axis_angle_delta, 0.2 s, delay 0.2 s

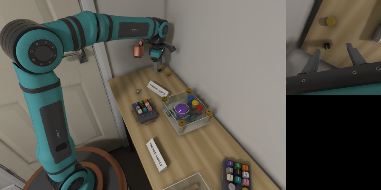R 715 161 43, 0 0 -100, -83 -56 0, 66. Camera 212 -483 632, 36 61 -70, 82 -57 -7

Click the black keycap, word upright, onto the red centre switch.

position: 0.0 -0.1 -1.0
